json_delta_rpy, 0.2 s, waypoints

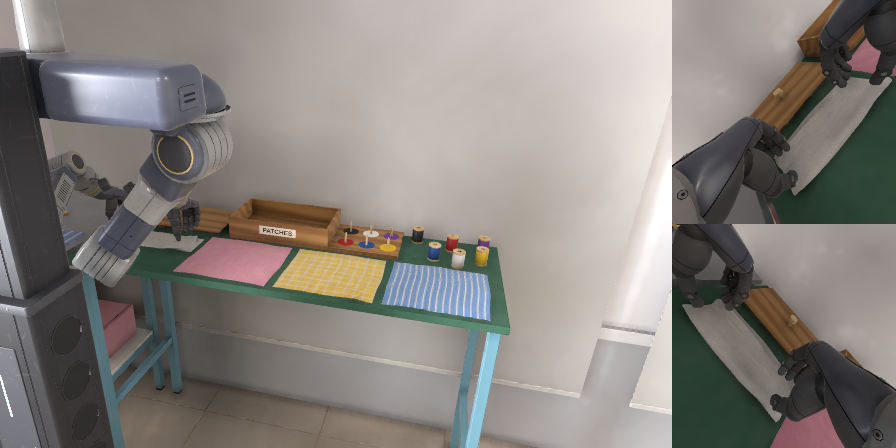R 483 77 47, 6 2 -100, 95 31 7, 30, tips 15 24 124, 21 69 125, 4 69 125, -13 70 122, -28 72 109. L 487 253 47, 6 -2 -100, -95 32 -6, 30, tips 15 -25 124, 21 -69 126, 4 -69 125, -13 -70 122, -27 -72 109. Base. Camera -639 -610 631, 90 19 -40, 23 -97 4

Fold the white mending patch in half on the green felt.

{"right": {"position": {"x": -8.7, "y": 1.7, "z": -9.6}, "rotation": {"roll": 0.0, "pitch": -0.4, "yaw": 1.0}, "thumb": {"thumb_x": 0.1, "thumb_y": -0.2, "thumb_z": 0.0}, "index": {"index_x": 0.0, "index_y": 0.1, "index_z": 0.0}, "middle": {"middle_x": 0.0, "middle_y": 0.1, "middle_z": 0.0}, "ring": {"ring_x": 0.0, "ring_y": 0.1, "ring_z": 0.0}, "little": {"little_x": 0.1, "little_y": 0.2, "little_z": 0.0}}, "left": {"position": {"x": -11.3, "y": -2.8, "z": -9.6}, "rotation": {"roll": -0.3, "pitch": -0.7, "yaw": -0.8}, "thumb": {"thumb_x": 0.2, "thumb_y": 0.0, "thumb_z": 0.0}, "index": {"index_x": 0.0, "index_y": -0.1, "index_z": 0.0}, "middle": {"middle_x": 0.0, "middle_y": -0.1, "middle_z": 0.0}, "ring": {"ring_x": 0.0, "ring_y": -0.1, "ring_z": 0.0}, "little": {"little_x": 0.1, "little_y": -0.2, "little_z": 0.0}}}
